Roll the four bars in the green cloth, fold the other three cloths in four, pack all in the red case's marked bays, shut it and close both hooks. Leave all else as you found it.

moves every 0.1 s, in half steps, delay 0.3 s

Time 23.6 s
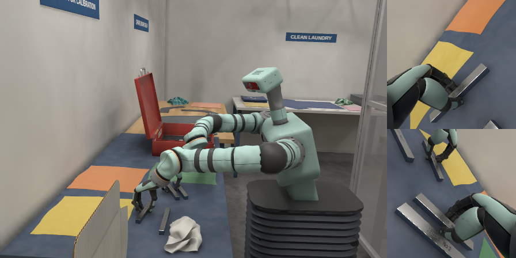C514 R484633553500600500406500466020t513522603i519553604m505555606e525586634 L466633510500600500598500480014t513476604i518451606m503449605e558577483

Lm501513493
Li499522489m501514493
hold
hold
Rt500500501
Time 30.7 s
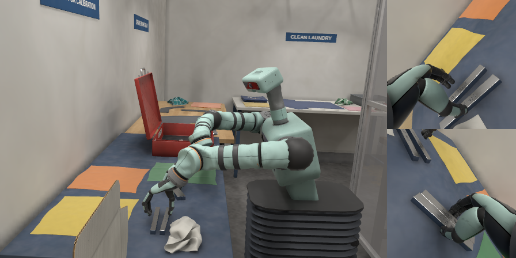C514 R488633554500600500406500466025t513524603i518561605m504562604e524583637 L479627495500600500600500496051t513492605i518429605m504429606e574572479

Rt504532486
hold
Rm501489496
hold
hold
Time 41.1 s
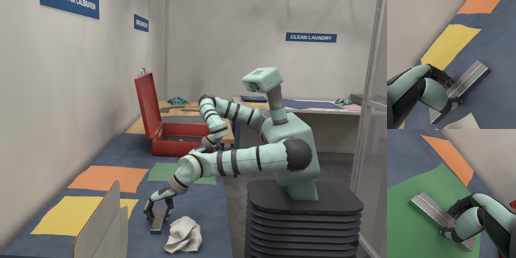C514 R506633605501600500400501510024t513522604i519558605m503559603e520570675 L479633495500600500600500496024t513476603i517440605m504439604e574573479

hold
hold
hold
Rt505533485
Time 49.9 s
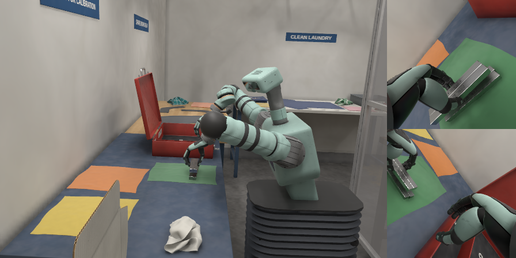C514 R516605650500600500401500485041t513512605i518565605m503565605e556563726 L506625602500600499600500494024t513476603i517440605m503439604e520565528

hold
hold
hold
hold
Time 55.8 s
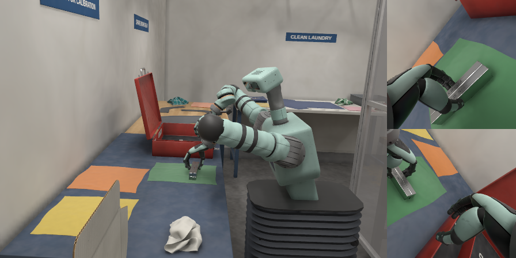C514 R516605649500600500401500485041t513512605i518565605m503565605e555563726 L506629604500600500600500491030t512479604i516437605m503436605e518568530

hold
hold
hold
hold
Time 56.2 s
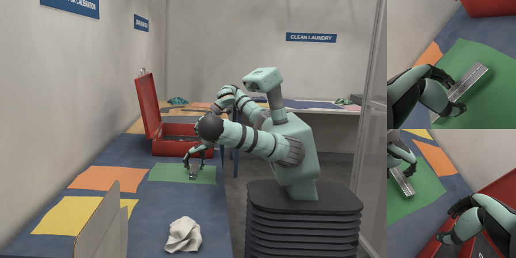C514 R516605649500600500401500485041t513512605i518565605m503565605e555563726 L506629604500600500600500491042t512487604i517433605m503433605e518568530

L501498497
L500498496
hold
L504496499
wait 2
R502498499 L502494499
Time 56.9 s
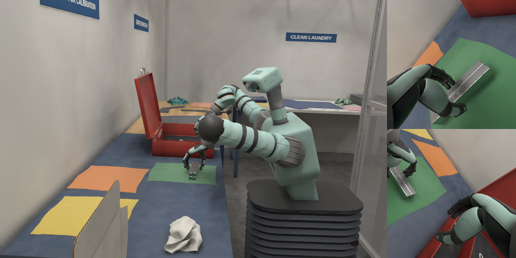C514 R516605649500600500401500485041t513512605i518565605m503565605e555563726 L506629603500600500600500491042t512488604i517434605m503433605e518568529

Re497498499 L502488499501500502500e504492499
R502498499 L504482499e508480499
Re499486498 L506476498e509472501
R504500499e501484497 L504474499e511470500
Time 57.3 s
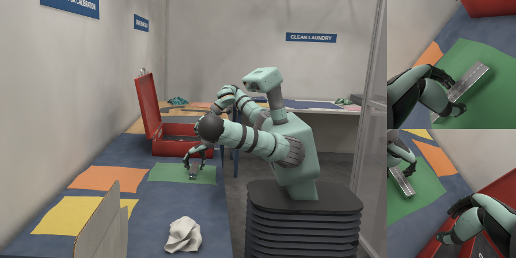C514 R516605649500600500401500485041t513512605i518565605m503565605e555563726 L506629604500600500600500490042t512488604i517434605m503433605e518568529

Re501480497 L502468499e513466499
R499500498e501478497 L502464499e514464499
Re503474497 L502460499e515460500
Re500480496 L502460499e514462499
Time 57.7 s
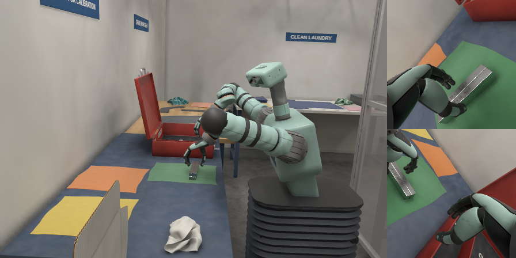C514 R516605649500600500401500485041t513512605i518565605m503565605e556560726 L506624604499600500600501491042t512488604i517434605m503433605e521561529

Re500480496 L502456499e516460498
R502498499e501480497 L501456497e514460499
Re500478496 L502458499e514460499
Re500476496 L502458499e515460500
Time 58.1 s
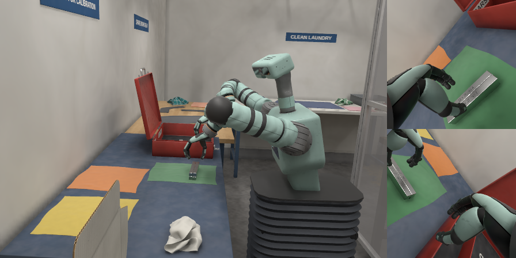C514 R516605649500600500401500485041t513512605i518565605m503565605e557554725 L506616604499600500600500491042t512488604i517434605m503433605e525552529

R504498499e500476496 L502460499e513462501
Re500478496 L501462497e513462501
R502496499e500482496 L501466497e511468500
Re500484496 L500470500e507474501
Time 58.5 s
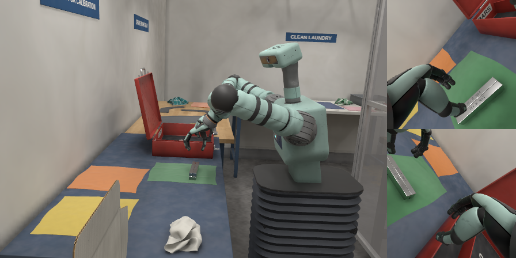C514 R516605649500600500401500485041t513512605i518565605m503565605e557549725 L506607604500600500600500490042t512488604i517434605m503433605e528542529

Re500484496 L500472500e507476501
Re500488496 L504478499e506480500
R502496499 L504484499e504488499
hold
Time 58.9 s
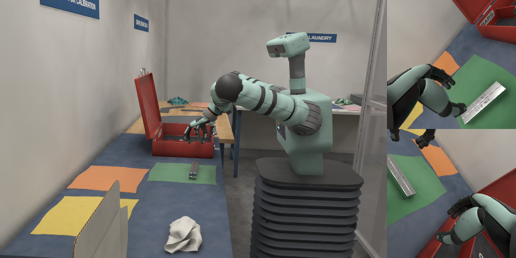C514 R516605649500600500401500485041t513512605i518565605m503565605e558544724 L506600604500600500600500491042t512488604i517434605m503433605e531534529

hold
L499494498500500500500
hold
hold
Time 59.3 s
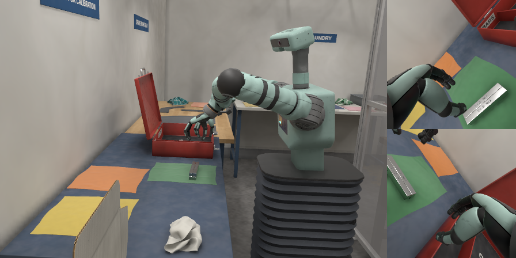C514 R516605649500600500401500485041t513512605i518565605m503565605e558543723 L506597604500600500600500490042t512488604i517434605m503433605e532531529

hold
R501496497 L501496497
R498496494 L498498494 B498498500
R494496491 L494498491 B497496500
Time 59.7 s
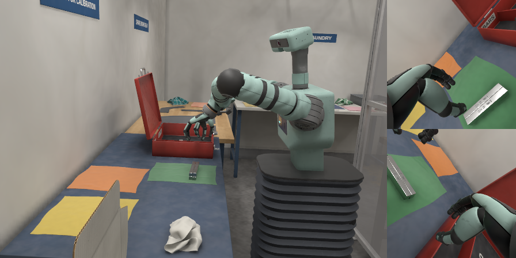C514 R516605649500600500401500485041t513512605i518565605m503565605e558543723 L506597604500600500600500491042t512488604i517434605m503433605e532531529

R494496491 L494494491 B495495500
R491496488 L492494490 B494494500
R487494484 L490496485 B492492500
R484496483 L484496481 B491491500
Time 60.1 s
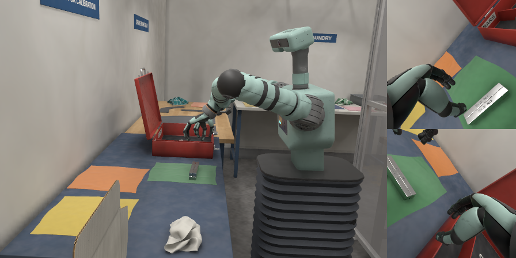C514 R516605649500600500401500485041t513512605i518565605m503565605e558543723 L505597603500600500600500491042t512488604i517434605m503433605e533531529

R484498481 L484496481 B491490500
R481496480 L481496480 B490489499
R481496480 L479498480 B489489499
R481496480 L481496480 B489489500
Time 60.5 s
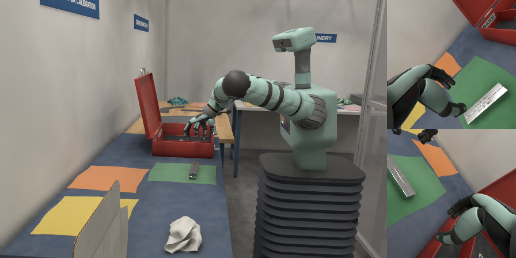C514 R516605649500600500401500485041t513512605i518565605m503565605e558543723 L506597603500600500600500490042t512488604i517434605m503433605e537532529

R483496479 L482496477 B490489500
R483496479 L483496479 B490489500
R482498481 L482498481 B491490500
R484498483 L484498483 B492491500
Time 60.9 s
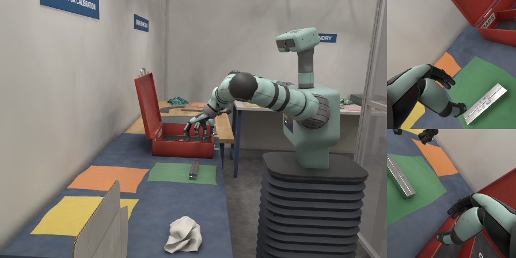C514 R516605649500600500401500486041t513512605i518565605m503565605e558544723 L506596604500600500600500490042t512488604i517434605m503433605e543534529

R487496484 L488498486 B493493500
R488496487 L490496487 B494494500
R494496490 L493496488 B495495500
R497496493 L495496493 B497497500
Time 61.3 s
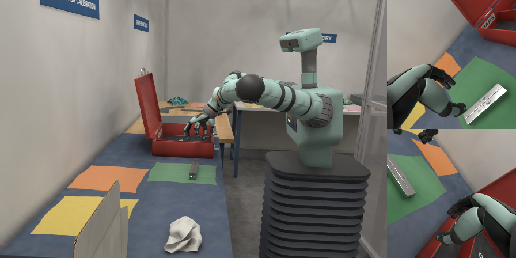C514 R516605649500600500401500485041t513512605i518565605m503565605e559544723 L506597604500600500600500490042t512488604i517434605m503433605e548535530

hold
hold
hold
hold
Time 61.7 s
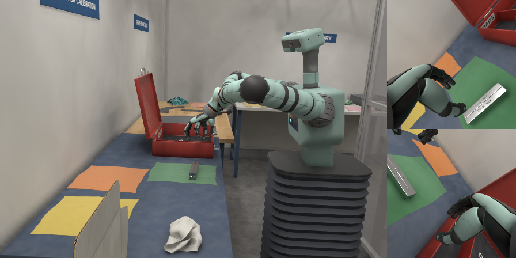C514 R517604649500600500401500485041t513512605i518565605m503565605e560545723 L506596604500600500600500490042t512488604i517434605m503433605e551536531

L504496500
hold
R503498501
hold
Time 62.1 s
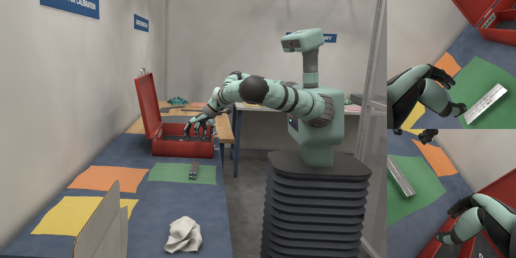C514 R516604649500600500401500485041t513512605i518565605m503565605e560545723 L506597603500600500600500490042t512488604i517434605m503433605e551536531

hold
hold
R505498491t500502500i500499500m500499500 L512508487500502500500t500499500i500501500m500501500
R508500482t500503500i500498500m500498500 L523520471500504500500t501495500i500503500
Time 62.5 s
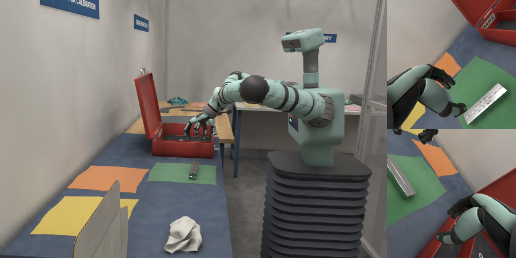C514 R516605649500600500401500485041t513512605i518565605m503565605e560545723 L506596604500600500600500490042t512488604i517434605m503433605e551536531

R512504471t500508499i500495499m500497499 L533528459500506500500t501483498i500510499m500505500
R516510465t499502500i500498500m500498500 L537534453500508500500t500496500i500504500
R522520459500498500500t500505500i500497500m500498500 L539540448500508500500t500500501m500504501
R524526454500496500500t501514497i500491498m500495499 L541542447500508500500t500496500i500503500m500502500
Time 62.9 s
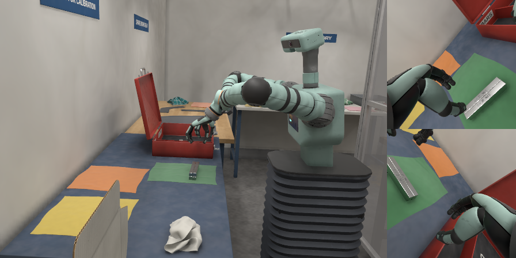C514 R517605647500600500401500485037t513514605i518564605m503564605e559545722 L509600600500600500599500488038t513485604i517436605m503434605e552537528

R527532455t500502500i500497500m500496500 L538544450499508498500t502483496i500512498m500505499
R526534457500498500500t500508498i500494499m500496499 L536544455499508498500t500499500i500503500m500504500
R523536465498496501500t499496501i500501501m500500501 L531542464500506500500t500498500i500502500m500503500
R519536473t500502500i500498500m500499500 L523540471500504500500t499508502i500496501m500500501
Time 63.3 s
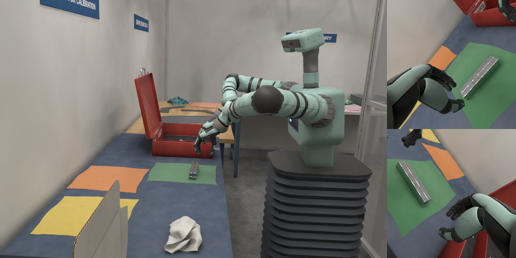C514 R521610637500600500401500484022t513524603i518557604m503560605e555547714 L517609588499600500598501482025t513478604i517441605m503438605e559542516

R515536483t501510497i500493498m500496499 L517540483500504500500m500501500
R512538491t500500501i500499500m500499500 L513540488
R509538494t500503500i500498500m500498500 L510536492500502500500
R507530495t499492502i500505502m500501501e495506483 L507530495m500501500
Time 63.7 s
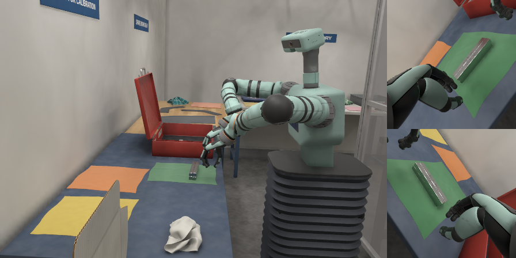C514 R526619630500600500402500482020t513524604i518556605m503558605e551552707 L523619580500600500597500478020t513475604i518444605m503442605e565547509

R504516499 L504516499
hold
Ri500501500
hold
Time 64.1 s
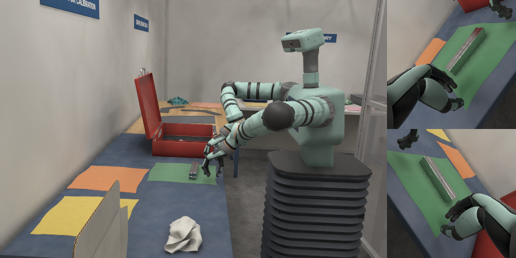C514 R527627628500600500402500482018t513526604i518555605m503557605e550556703 L524627579500600500597500476022t513478604i518443605m503443605e566552507

hold
hold
R501498504
L501496504
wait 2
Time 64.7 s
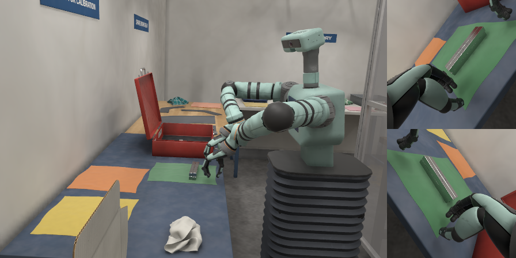C514 R527627628500600500402500482022t513522604i518557605m503557605e549556703 L524627579500600500597500476022t513478604i518443605m503443605e566553507

hold
R501504502 L501504502
R500512500 L499512503
R499518498e497508486 L499518503
R497520499e497502486 L497520503
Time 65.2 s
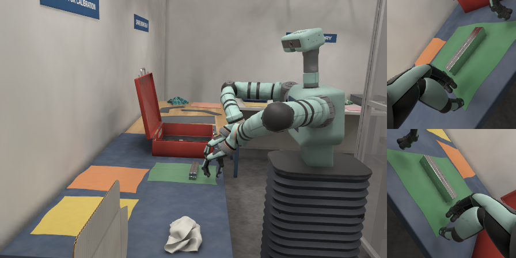C514 R527627629500600500402500482022t513522604i518557605m503557605e550556703 L524627579500600500597500476022t513478604i518443605m503443605e566553507

R497518499e497502486 L496518501
R499514498e497502488 L498516501
R500506500 L501508502
R501500502
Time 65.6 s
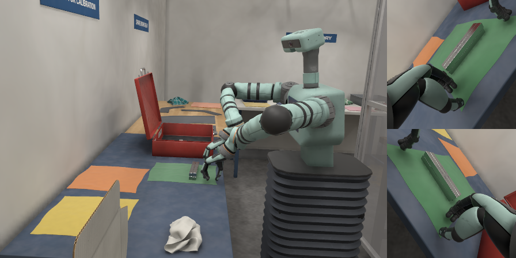C514 R526631628500600500402500482022t513522604i518557605m503557605e549557701 L523631579500600500597500476022t513478604i518443605m503443605e565556508

hold
hold
L501500502
Rt500502500i500499500m500498500 Lt500498500i500502500m500502500
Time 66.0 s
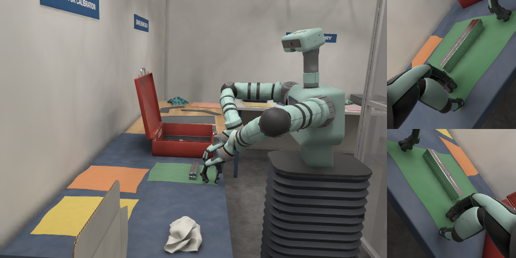C514 R526634628500600500402500482022t513522604i518556605m503557605e549557700 L523634579500600500597500476022t513478604i518443605m503443605e564557509

R501502502t501509498i500495499m500498499 Lt501489498i500506499m500503499
Rt502518494i500488496m500494498 L501500502t503477493i500514496m500507498
R501500502t503528488i499481493m500491497 L499500503t504468485i499520492m501511496
R500500500t503528486i499481492m500490497 Lt504473485i499518492m501511496
R500498500i499485493m500492497 L500496500t502482490m500508497
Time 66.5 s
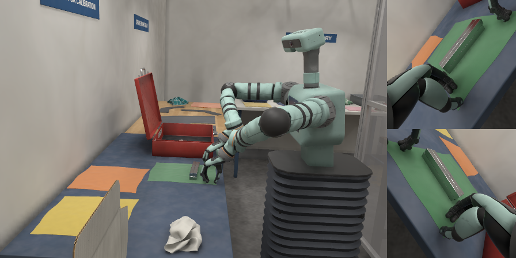C514 R526634628500600500402500482016t513526604i518554605m503555604e549557700 L523634579500600500597500476014t513473604i518447605m503445604e564557509

R501498502t503522488i499483493m501492497 L500496500t503486492m500506498
R501498502t503523487i499482492m501492497 Lt504485492i502516493m500507498
R498498501i499481491m501492497 L499498503t504484491i502517493
Rt502524486i498481491m500492497 Lt504483490i502517492m500508497
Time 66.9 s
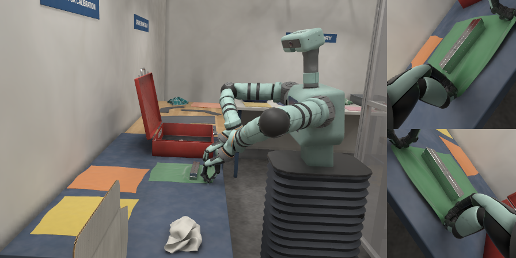C514 R525634628500600500402500482000t514537601i518548603m503549603e549558700 L522634579500600500597500476000t513458598i515453603m504453602e564558509

Ri499480491 L498498501t504482490i501518491
R501498502t504525486i500479490m500492497 Li499518491m501507497
R499500503t504526485i500478489 L499498503t505482489m501507497
Rm501492496 Lt505481489i499518491m501508497
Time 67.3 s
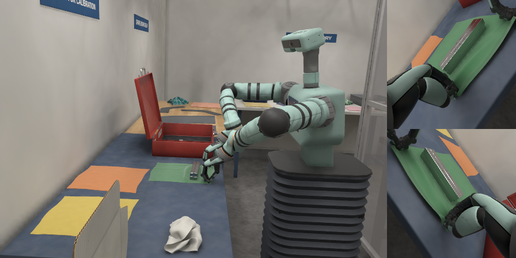C514 R525634627500600500402500482000t513537601i516548604m504547603e549558700 L522634580500600500597500476000t512457598i517454603m503455603e564558509

R500500500t503527484m501492496 Lt505482488i498517491m500507497
Ri498478489m500493497 L501496502t505482488
R501500502 Lt501508506i499498503m500500503
Ri498477489 Li500498503m500501503
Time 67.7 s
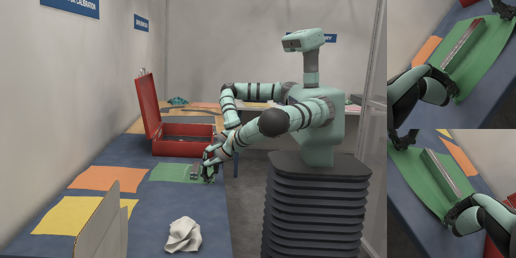C514 R524634627500600500402500482000t515538601i518548604m504544603e549558700 L521634580500600500597501476000t512455599i518457603m504457603e564558509

Lt501506505i500501502m500502502
Rt503527484m501496498 Lt501501502i500506499m500505500
Ri498476488 Lt501500501i499507498
Rm501495498 Lt502491497i498510496m501504498
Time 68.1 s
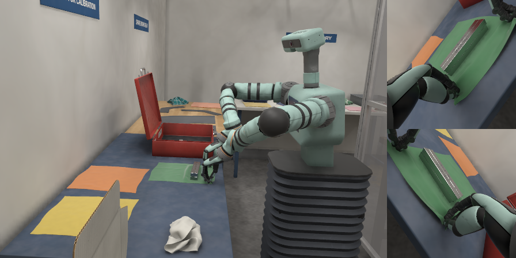C514 R524634627500600500402500482000t514538602i518548605m503541601e549558700 L521633580499600500597501476000t512459603i518455606m503458605e564557509

Rt504528483 Lt504475488i497520490m502510495
R501498502i498475487 L501498502t507464478i496528484m502514492
Rm500494497
Lt507468479i496524485
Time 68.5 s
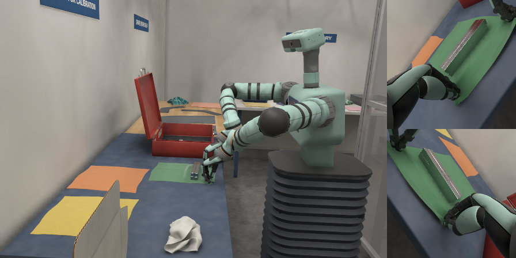C514 R524634627500600499402500482000t514538602i518548605m504541602e549558700 L521633580499600500597501476000t511459604i518457606m503461605e564557509

R503498501t504529482 Lm502512492
Ri498474487 Li496524486
hold
Lt507471480i496523486
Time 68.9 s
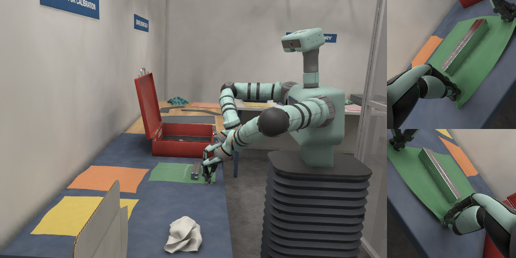C514 R524633627500600500402500482000t514538602i518548606m502539602e549557700 L521634580500600500597500476000t512455603i518460605m503463605e564557510

Rt504530481i498473486m502495497 Lt507470480
L503496501
hold
Rm500494496
Lt507471481
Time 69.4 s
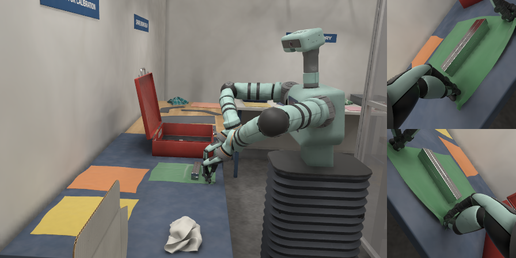C514 R524633627500600500402500482000t514538603i518547606m504540602e549557700 L521634580500600500597500476000t511453602i518461605m503463605e564557509

hold
Rm498495497
hold
Ri497472485m499495497
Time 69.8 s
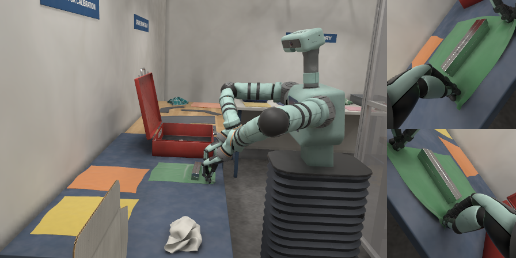C514 R524633627500600500402500482000t516539603i519548607m506539602e549557700 L521633580500600500597501476000t511453602i518461604m503463605e564557509

hold
hold
hold
hold
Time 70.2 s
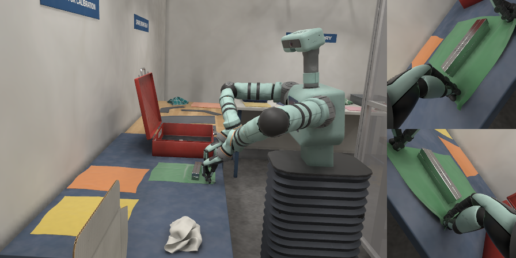C514 R524633627500600500402500482000t515539603i518548607m504537601e549557700 L521633580500600500597501476000t511453602i518461604m503463605e564557509

hold
hold
hold
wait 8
Lt507472481
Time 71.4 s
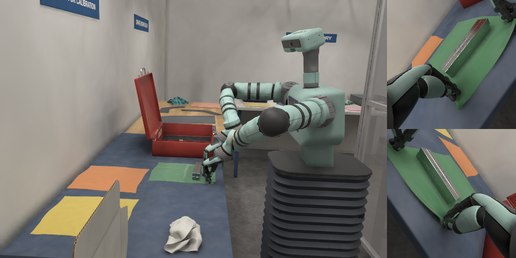C514 R524633627500600500402500482000t515539603i518548607m504536600e549557700 L521633580500600500597501476000t511452602i518461604m503463605e564557509

hold
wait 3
Lm501508495
hold
hold
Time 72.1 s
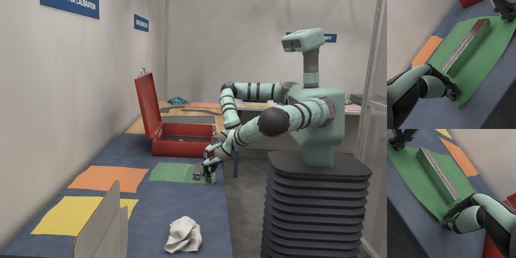C514 R524633627500600500402500482000t515539603i518548607m504536600e549557700 L521633580500600500597501476000t511452601i518461604m504466603e564557509

Lt501511504i500496501m499491503
Lt501513504i501496500
Lm499491503
Lt500511503
Lt500507503i500502499m499493503
Lt499507503
